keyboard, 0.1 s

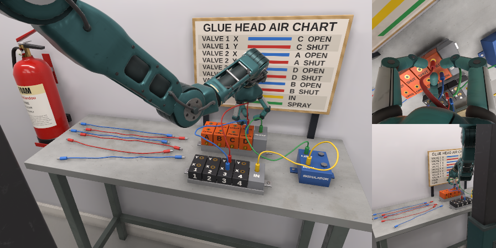R 196 426 776, 15 99 8, 19 5 -98, 28, tips 0 -23 136, 19 11 136, -20 11 136. Base. Camera 534, -3 48 87, 100 5 0

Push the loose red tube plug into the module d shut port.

> f1 x1
